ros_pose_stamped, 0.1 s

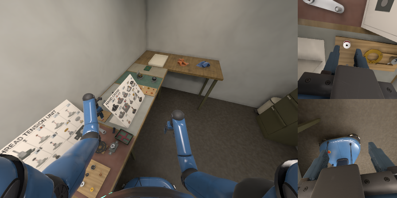R 462 -173 62, 0 0 -100, 0 -100 0, 94. L 598 436 69, 0 0 -100, 38 92 0, 36. Base. Camera 110 1 803, 69 1 -72, 1 -100 0
right_pose: {position: {x: 0.4618, y: -0.1733, z: 0.0616}, orientation: {x: 1.000, y: 0.000, z: 0.000, w: 0.000}}
right_gripper: {position: 0.0940}
left_pose: {position: {x: 0.5977, y: 0.4358, z: 0.0687}, orientation: {x: -0.194, y: -0.981, z: 0.001, w: 0.000}}
left_gripper: {position: 0.0360}
base: {forward: 0.0000, left: 0.0000, turn_left: 0.000}

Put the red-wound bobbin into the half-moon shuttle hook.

right_pose: {position: {x: 0.4621, y: -0.1732, z: 0.0615}, orientation: {x: 1.000, y: 0.000, z: 0.000, w: 0.000}}
left_pose: {position: {x: 0.5988, y: 0.4345, z: 0.0494}, orientation: {x: -0.194, y: -0.981, z: 0.001, w: 0.001}}
base: {forward: 0.0001, left: 0.0000, turn_left: 0.000}
